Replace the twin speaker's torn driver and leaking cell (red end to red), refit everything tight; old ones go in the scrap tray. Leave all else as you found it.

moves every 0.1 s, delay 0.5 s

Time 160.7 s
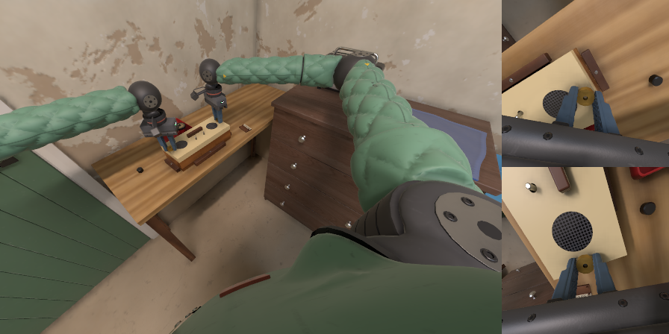C549 R462617422499600499442500581023e584550389 L420617372500600499400500498023e335555278 E472549

R500498499500556500500 L499499499500556500500
R500498499500557500500 L499499499500557500500
R500498499500556500500e493502502 L499499499500556500500
R500498499500555500500 L499499499500555500500
R500498499500556499500 L499499499500556500500e502500503
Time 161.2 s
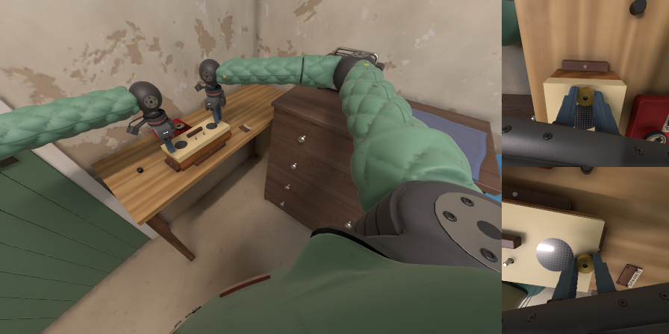C549 R462616422499600500538500593023e584550389 L420616372500600499445500583023e335553279 E472549

R500498499500557499500e491503502 L499499499500557500500
R500498499500556500500 L499499499500556500500
R500498499500555500500 L499499499500555500500
R500498499500556499500e492502502 L500499499500556500500
R500498499500557499500 L500499499500557500500
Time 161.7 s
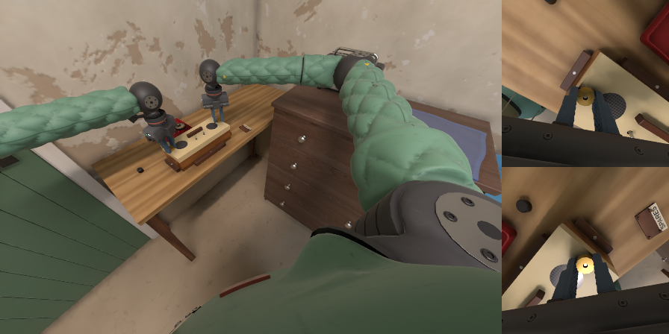C549 R462617422500600500598500518023e584550389 L420617372499600500541500591023e335553279 E472549

R500498498500553500500 L500499499500552500500
R500498498500539500500 L500499499500539500500e502502503
R500498498500526500510e492501502 L500499499500526500510
R500498499500512500500 L500499499500513500500
hold
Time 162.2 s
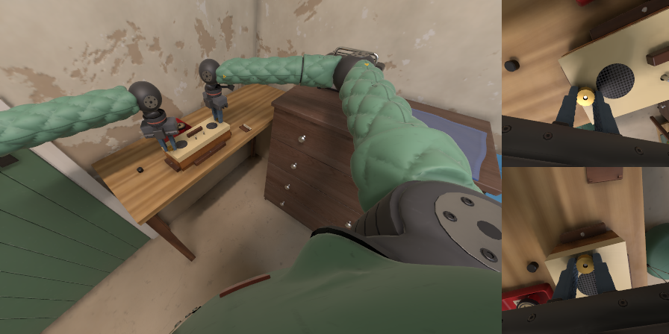C549 R462617422500600500567500426023e584550389 L420617372500600500599500514023e335552279 E472549

hold
R499498498
hold
hold
hold
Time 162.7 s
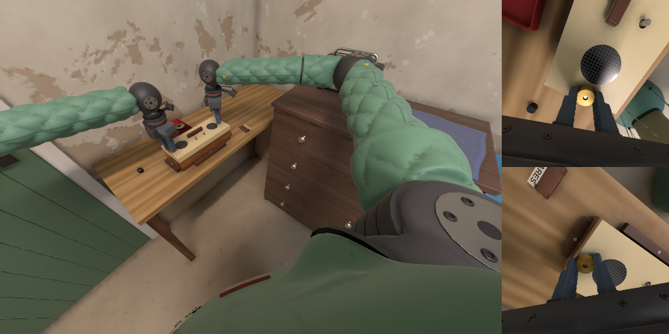C549 R462617422500600500511500401033e584550389 L420617372500600501588500453026e335552278 E472549

R500498499500477500500 L500499498500476500500
R500499499500454500500 L500499498500453500500
R500499499500443500500 L500499499500443500500e502506503
R500498498500442500500e493502502 L499498499500442500500
R500498498500442500500 L500498499500442500500
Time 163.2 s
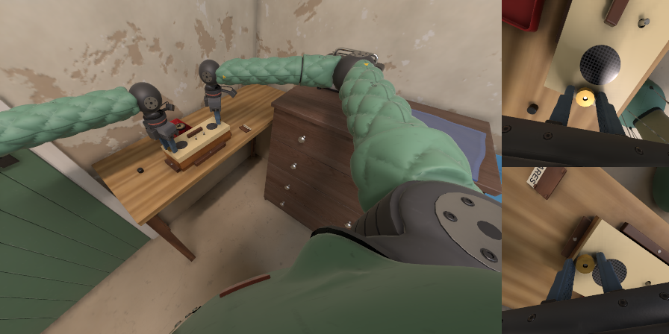C549 R462617422500600500511500401033e584550389 L420617372500600500588500453033e335552278 E472549

R499497499501442500500 L500498499500442500500
R499499499501441500500 L500499498500441500500e503506504
R499498499500441500500e493502502 L499498499500441500500
R500498499500442500500 L499498499500442500500
R500498499500443500500 L500498499500443500500e503505504
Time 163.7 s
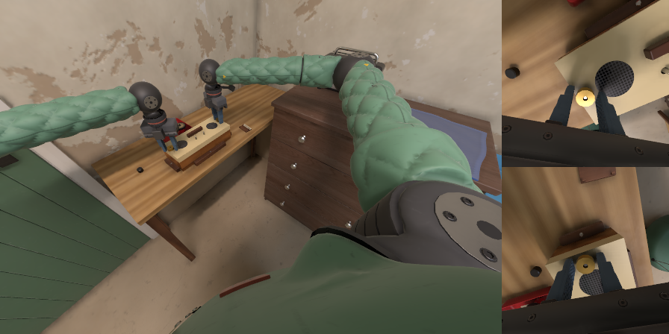C549 R462617422500600500575500434033e584550389 L420617372500600500597500524033e335552278 E472549

R500499498500441500500 L500499498500441501500
R500498498500443500500e494502502 L500499498500443501500
R500498499500443500500 L500499499500443500500
R499498499500442500500 L500499499501442500500e503505504
R499499498500442500500e494503501 L499499498500442500500
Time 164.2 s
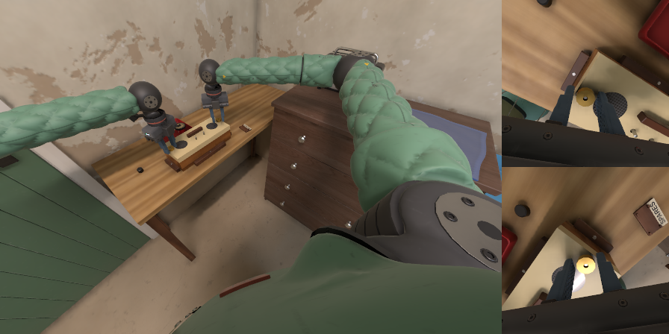C549 R462617422500600500595500531033e584550389 L420617372500600500528500596033e335553278 E472549

R500498498500442500500 L499498498500442500500
R500496499500443500500 L500497499500443500500
R500499498500445500500 L500500498500445500500
R499499499500457500500e493502503 L500499499501457500500e503505504
R500499499500471500467 L500499499501471500467
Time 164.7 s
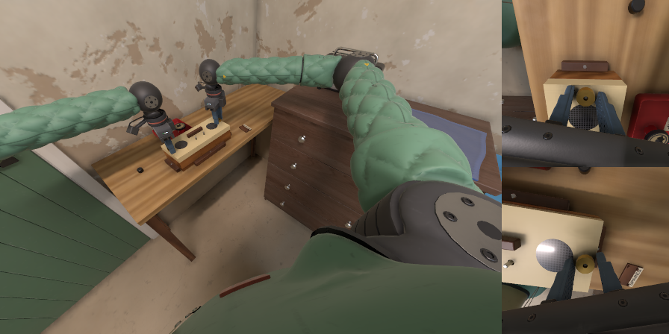C549 R462616422500600500520500598033e584550389 L420616372499600500430500572033e335554279 E472549

R500498499500486500500 L500498499500486500500
R500498498500495500500 L500499498500495500500
L500498499
R499498498500504500500 L500498499500504500500
R499498498500523500500 L500498499500523500500
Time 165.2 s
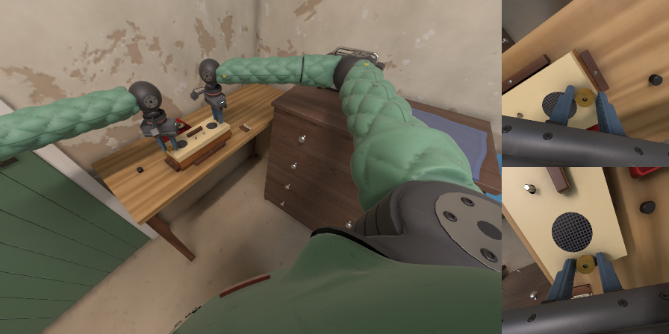C549 R462617422500600500431500572033e584550389 L420617372500600499401500483033e335555278 E472549

R499498498500544500500 L500498499500544500500e502500503
R499498498500554500500 L500498499500554500500
R499498498500557500500 L500498499500557500500
R499498499500558500500e493502502 L500498499500558500500e502501503
R499498499500559500500 L500498499500558500500
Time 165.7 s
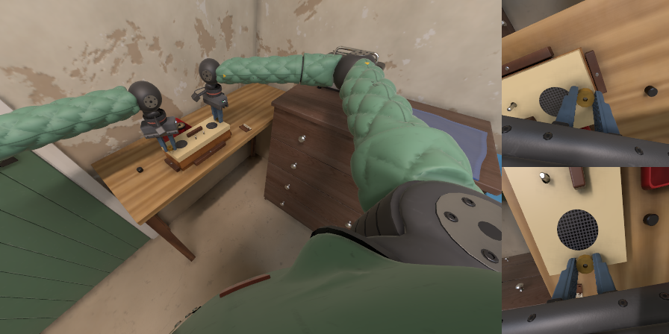C549 R462616422500600500423500564023e584549389 L420616372500600499404500472023e335555278 E472549

R499498499500558500500 L500498499500557500500e502500503
R499498499500558500500 L500498499500557500500
R500498499500558500500e492503502 L501498498500557500500
R500498499500557500500 L501498498500557500500
R500498499500557500500 L500498498499557500500e502500503
